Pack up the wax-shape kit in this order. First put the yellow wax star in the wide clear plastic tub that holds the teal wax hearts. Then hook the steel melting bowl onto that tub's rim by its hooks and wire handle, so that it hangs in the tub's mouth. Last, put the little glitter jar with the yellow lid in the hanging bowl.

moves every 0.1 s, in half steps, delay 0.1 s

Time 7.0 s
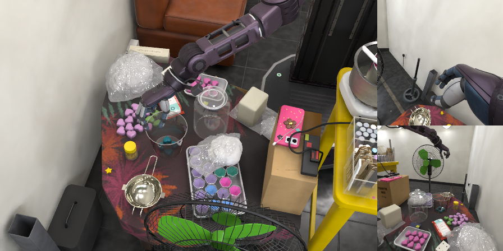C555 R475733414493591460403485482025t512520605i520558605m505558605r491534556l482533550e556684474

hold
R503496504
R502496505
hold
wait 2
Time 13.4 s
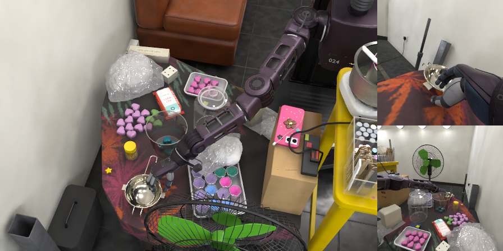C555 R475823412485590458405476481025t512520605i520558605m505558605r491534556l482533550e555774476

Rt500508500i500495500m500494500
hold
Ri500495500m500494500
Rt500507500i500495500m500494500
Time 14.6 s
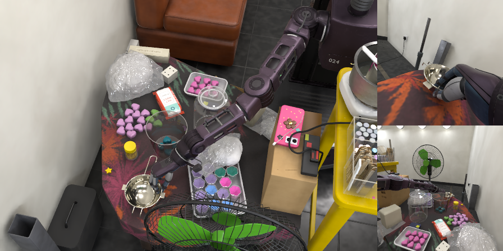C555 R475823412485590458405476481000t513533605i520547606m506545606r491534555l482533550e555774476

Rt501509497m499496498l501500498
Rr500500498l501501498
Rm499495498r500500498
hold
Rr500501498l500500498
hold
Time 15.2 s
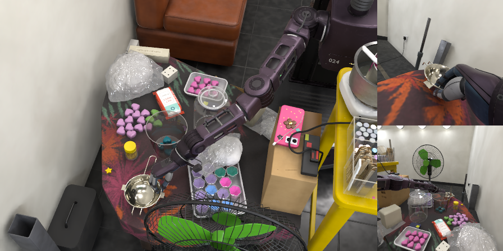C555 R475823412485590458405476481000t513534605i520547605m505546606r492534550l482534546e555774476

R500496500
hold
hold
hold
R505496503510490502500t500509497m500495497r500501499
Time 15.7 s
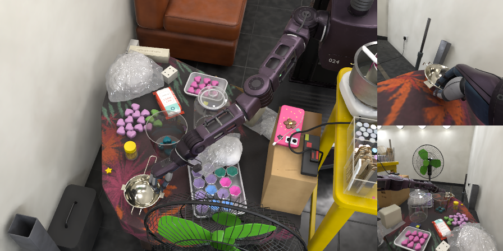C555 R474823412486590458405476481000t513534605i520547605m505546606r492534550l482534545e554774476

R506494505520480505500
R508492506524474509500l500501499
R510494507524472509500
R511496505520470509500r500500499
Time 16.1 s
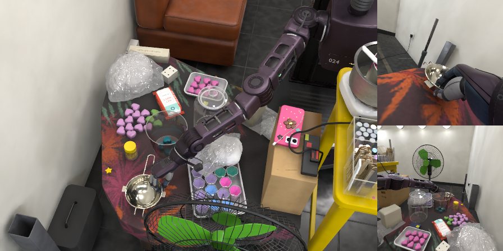C555 R475823413487594468409476466000t512534605i520548605m505545606r492535549l482535544e554771476

R508496506518468509500
R506496507517468510500
R503496508518468513500
R500498509520470514500
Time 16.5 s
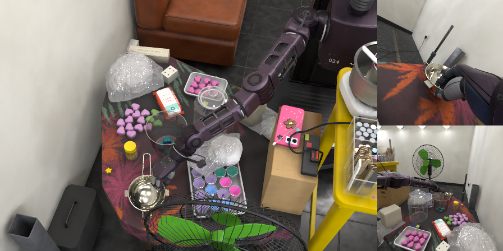C555 R477823414487596477419476447000t512534605i520548605m505545605r492535548l482535544e553769476

R498496508521472516500
R498498508520474518500
R497498507520474518500
R494498508520476518500
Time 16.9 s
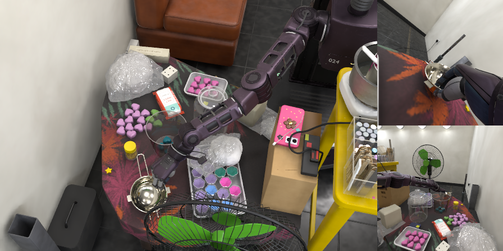C555 R476823416479597488436477427000t512534605i520547605m505546606r492535548l482535544e552769477

R492498507521478521500
R493500506520478523500
R493502506520478523500
R492502507519478525500e502502501
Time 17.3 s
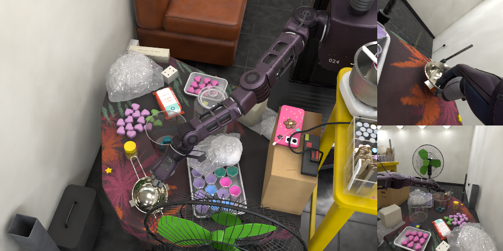C555 R474823417468595497450480416000t512534605i520547605m505546606r492535548l482535544e551770477

R495502506518480524500t500507498i500498499m500495498e504498497
R498498504510488516500t500502500i500499500m500498500
Rt500499500i500501500m500501500
Rt500497500i500503500m500504500
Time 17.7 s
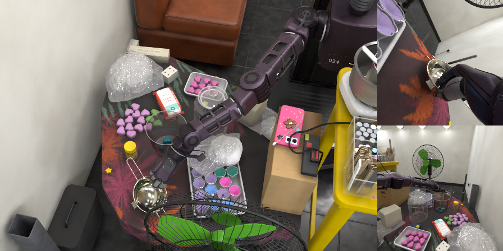C555 R472823419454589503464484408001t512533605i520547605m506546606r492535548l482535544e551770477

R502498501500500500500t500495499i500505500m500506499
Rt500486499i500513500m500512499r500499503l500500501
Rt500489499i500509500m500509499r500499504l501498503
Ri500505500r500499503l500499503
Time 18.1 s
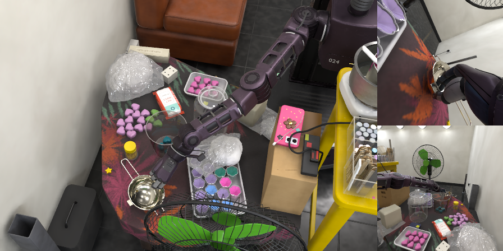C555 R472823419454589503464484408018t512525605i520556605m505555605r492535550l482535544e551770477

Rt501498500m500501500
Rr500500502l500500501
R502494501l500500501
R502474501499502497500i500499500l500500501
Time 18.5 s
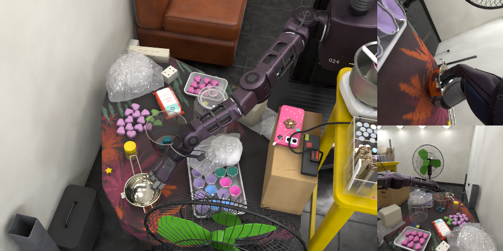C555 R472823419454589503464484408025t513520604i520559605m505558605r492534553l482534547e551770477

R504454500494506493500r500500502l500500501
R507458499489512486500l500500501
R509476495483518479500l500500501
R508490497480522477500r500500501l501499502
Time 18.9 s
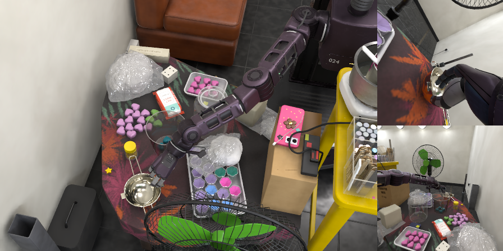C555 R474817418462593500456482412025t513520604i520558605m505558605r492534555l481534548e552765476

R509494495478524476500
R511494494478524476500
R511496496480524477500
R511496494480526477500
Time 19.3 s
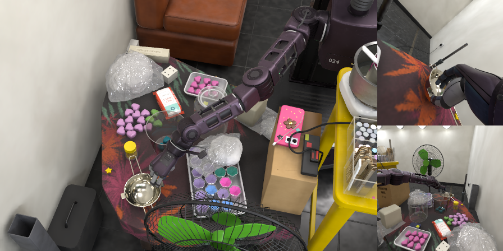C555 R476816416477597490439478424025t513520604i520558605m505558605r492534555l482533550e553764475

R510498493481528480500
R509498491480528482500
R511498492482530483500
R511498490482530483500
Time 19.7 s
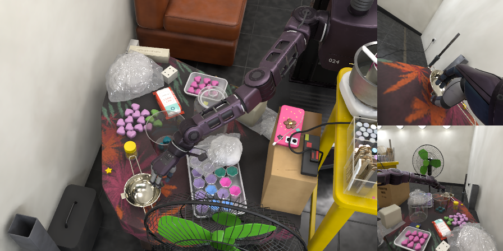C555 R478816414488597481422478441025t513520604i520558605m505558605r492534555l482533550e554764474

R510498489482530483500
R507498490480528482500
R506498492478528481500
R504500491478528481500
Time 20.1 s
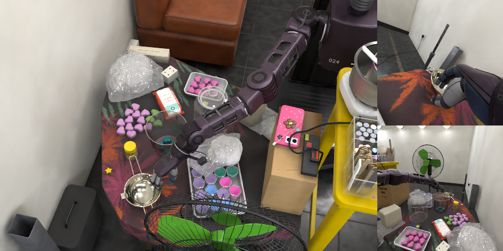C555 R479816412495595469410482461025t513520604i520558605m505558605r492534555l482533550e556765474

R505500489477528483500
R505500489476528484500
R507498490477526487500
R504498495486518491500
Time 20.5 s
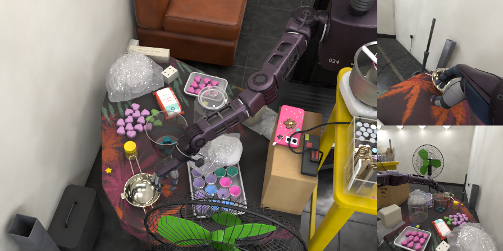C555 R480816409498589455402488481025t513520604i520558605m505558605r492534555l482533550e557767473

hold
hold
hold
R493500501489508504500e504502500
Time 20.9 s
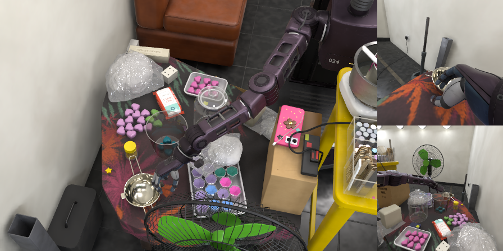C555 R480816409498588453402490485025t513520604i520558605m505558605r492534555l482533550e557767473

R484500501480518510500
R479500503476524513500
R480502504477524516500
R483512503480520515500
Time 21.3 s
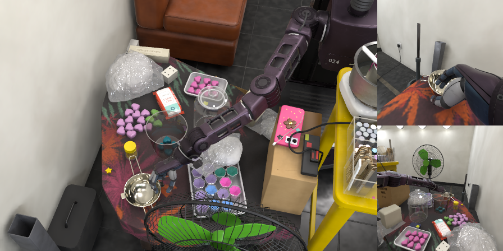C555 R476816409484580442402481501025t513520604i520558605m505558605r492534555l482533550e559770472

R487524500483516512500
R493532501
R499532502
R502520501
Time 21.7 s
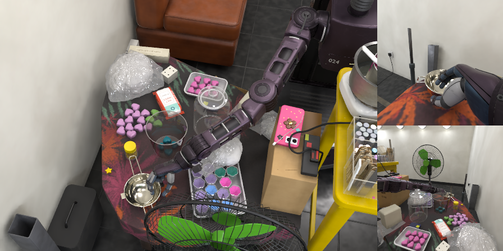C555 R474821409476575438403476509025t513520604i520558605m505558605r492534555l482533550e559777474

hold
hold
Rt500505500i500496500m500496500
hold
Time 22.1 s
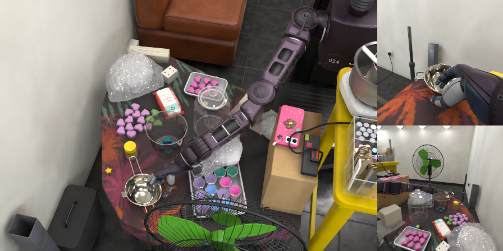C555 R474823409476575438403476509023t513521604i520557605m505557605r492534555l482533550e557780476

Rt500505500i500496500m500496500
Rt500504500i500496500m500495500
Rt500504500i500496500
Rt500504500i500495500m500495500
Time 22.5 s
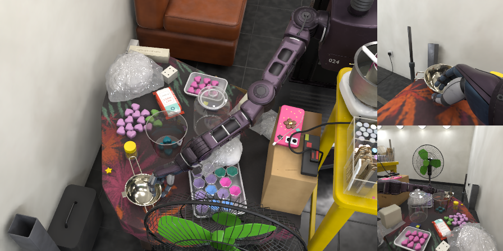C555 R474823409476575438403476509013t513526604i520552605m505552605r492534555l482533550e557780476

Rt500504500i500495500m500495500
Rt500504500i500495500m500495500
Rt499505500i500495500m500495500
Rt499505500i500495500m500495500
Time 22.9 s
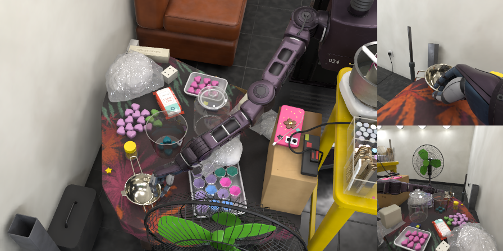C555 R474823409476575438403476509003t513531605i520546606m505545605r492534555l482533550e557780476

Rt500503498i500499499m500499499
Rt501507497i499497498m500499498r500500498l500500498
hold
Rt500509498i499496499m499497499r500500497
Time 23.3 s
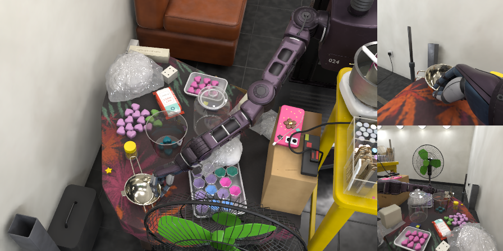C555 R474823409476575438403476509000t513532604i520546605m506544604r492534554l482533549e557780476

Rt500508498i499495499l501500498
Rr500500498
Rr500500498l500500498
hold
R499498506505496498500t501510497i499495498m500497499r500500498l500500498
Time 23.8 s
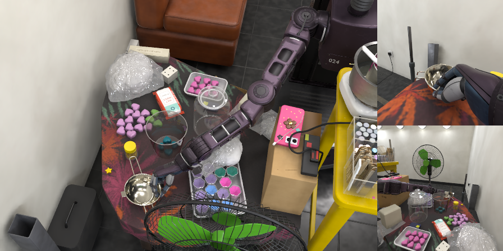C555 R474823409476575438403476509000t513532605i520545606m505543605r492534551l482533546e557780476

R499496513518488495500r500500498l500501498
R499494515527482495500r500500498
R500494513531478499500t500509497r500501498
R501496512533478505500t500507498i499497499l500501499
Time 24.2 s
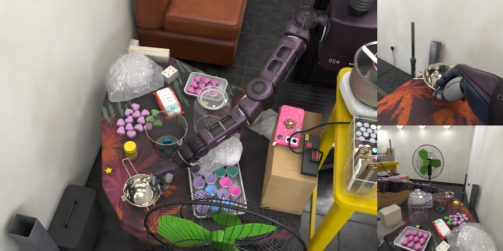C555 R474823411483583446402478498000t513532605i520544605m505545605r492534549l482534544e555775476

R499496511532478511500l500501500
R499496511533480515500t501506498r499501500
R499496511532480517500m500495497
R499498511530478516500
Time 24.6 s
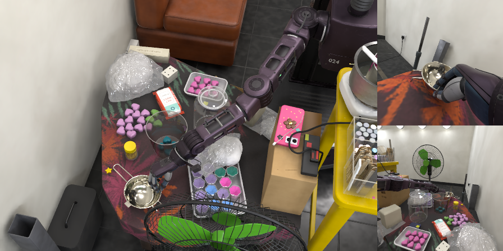C555 R473823414483592464406474478000t512532605i520544605m505545606r492535548l482535544e554774476

R499496511529478518500e499488497
R497496512526478519500
R497498512526476521500
R496498514525476523500
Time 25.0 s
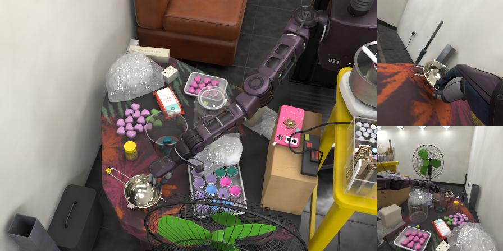C555 R473823416475595479415469458000t513532605i520544605m506544605r491535548l482535544e554772476

R496498514521476525500
R497492512516478523500e511484490
R497482512512484517500
R496468509507490510500t502508498
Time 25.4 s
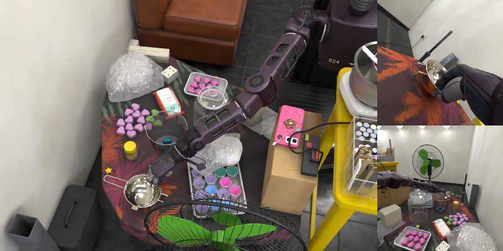C555 R471822418464592487428463441000t513532605i520544605m506544605r491535548l482535544e556769474

R493460510498496499500
R486458516491500487500
R477460525484502477500
R473464529478504472500i499495498m499494497
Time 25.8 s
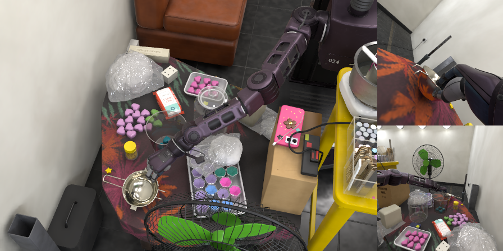C555 R469815421467593484428465441000t513532605i520545606m506545605r491535548l482535544e554763474

R470466530474504470500t501508497
R469468532472506471500t501509497i499494498m499494497l500500499
R469468532472506471500r500501499
R470470530471506473500
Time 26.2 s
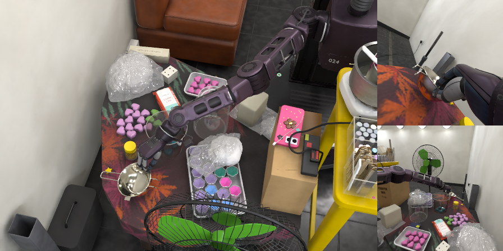C555 R463809426485594468419470449000t513532605i520545606m505544605r491535548l482535544e545759481

R470470530470506475500
R470472530468508474500
R470472530467508476500
R480478524475506482500
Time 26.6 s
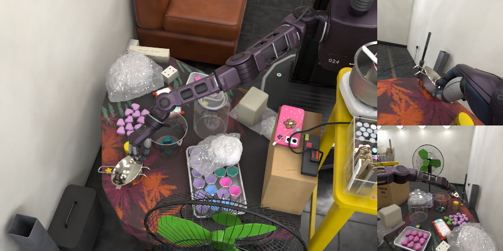C555 R458804431498587451413475458000t513532605i520545606m505544605r491536548l481535543e539758487

R491486514486504491500
hold
hold
hold
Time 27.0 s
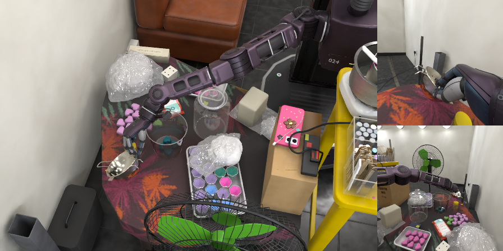C555 R456802434504581442410478463000t513532605i520545606m505543605r491536548l481535543e536758491

hold
R505510503500496496500
R509522504500492491500
R507528503499494493500
R505522503
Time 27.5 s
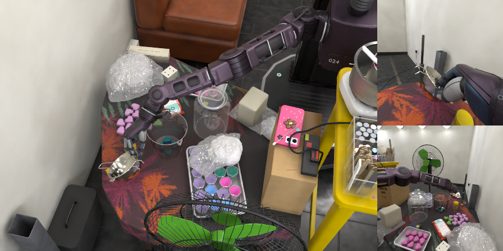C555 R457805434509581442410481460000t513532605i520545606m505543605r491536548l481535543e534761493

R504516502
R506510501
R511502501499498497500
R518494500498496495500e506500487
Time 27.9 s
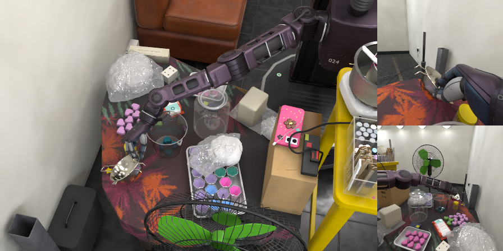C555 R457808434509581442410482460000t513532605i520545606m505543605r491536548l481535543e534762493

R522488499500494491500e509496486
R529486498501492489500i498493497m500496498r500500499e509486485
R534486498501490487500e510478487
R537484496501490487500
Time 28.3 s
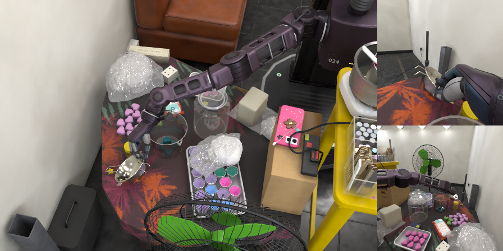C555 R462807434517580442411487456000t513532605i520545606m505543604r491536547l481535543e537760490

R540486495501492489500
R540486495498494490500
R540488495498494490500
R540490495500494491500
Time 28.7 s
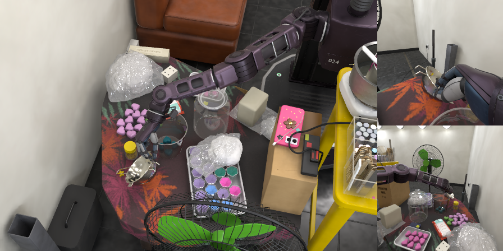C555 R470804432526578443413494452000t513532605i520545606m505543604r491536547l481535543e541755485

R540490495500494491500
R538488494497494492500
R525492498498496495500
R511496501
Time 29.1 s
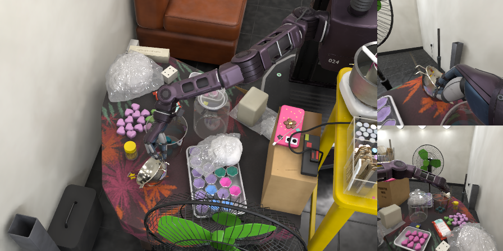C555 R477803431532576443414498449000t513532605i520545606m505543604r491536547l481535543e544751483

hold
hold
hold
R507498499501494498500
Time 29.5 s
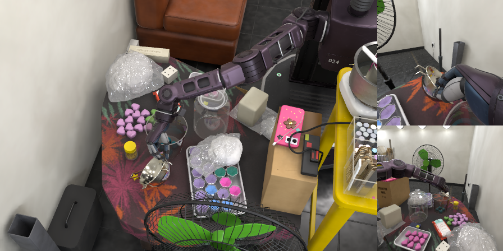C555 R478803431533575444415499448000t513532605i520545606m505543604r491536547l481535543e545751482

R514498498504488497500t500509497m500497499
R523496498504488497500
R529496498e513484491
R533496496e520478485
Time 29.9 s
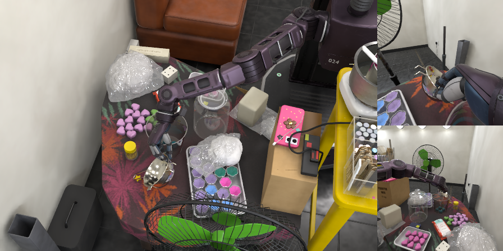C555 R482803430538576447418502443000t513532605i520545606m505543605r491536547l481535543e545750481

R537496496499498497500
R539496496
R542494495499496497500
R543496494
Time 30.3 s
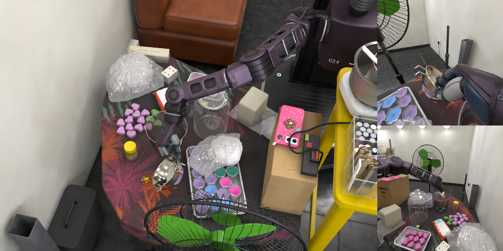C555 R490802429540575447419503442000t513532605i520545606m505543605r491536547l481535543e551746478

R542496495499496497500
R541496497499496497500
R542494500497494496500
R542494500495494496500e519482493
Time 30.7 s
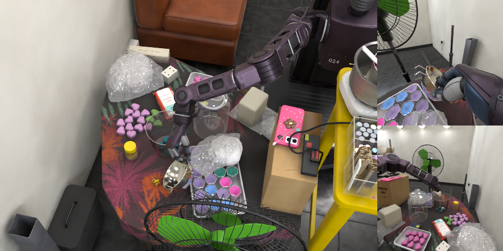C555 R498802428543574448420503439000t513532605i520545606m505543605r491536547l481535543e557743475

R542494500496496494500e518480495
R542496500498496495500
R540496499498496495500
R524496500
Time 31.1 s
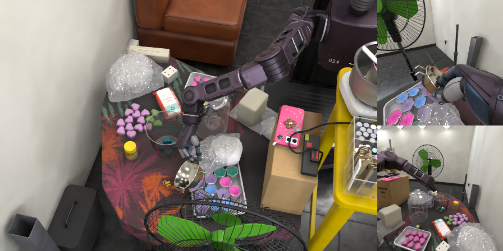C555 R506801428547571448422505437000t513532605i520545606m505543605r491536547l481535543e561739473

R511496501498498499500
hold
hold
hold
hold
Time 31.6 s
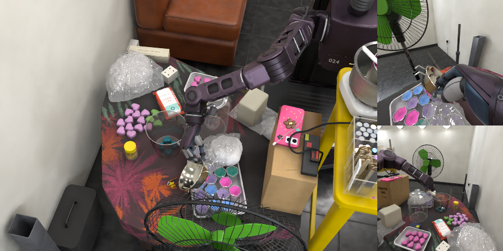C555 R508801428548571448423505437000t513532605i520545606m505543605r491536547l481535543e562739473

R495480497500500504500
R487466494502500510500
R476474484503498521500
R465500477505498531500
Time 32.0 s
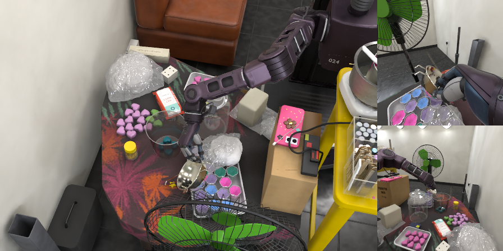C555 R505797426543575449423500436000t513532605i520545606m505543605r491536547l481535543e562738473

R456516471507500537500
R455520470508502539500
R455520472506502538500e495536496
R455520472505504540500
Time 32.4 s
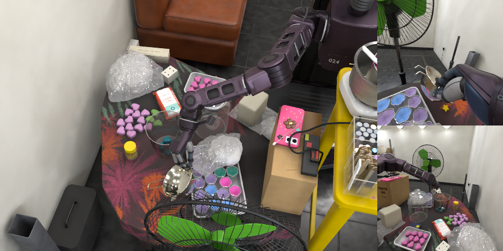C555 R495802421523586454425485436000t513532605i520545606m505543605r491536547l481535543e562746471

R455520472505506540500
R456520471505506540500
R456522471506508538500
R454522472504510539500
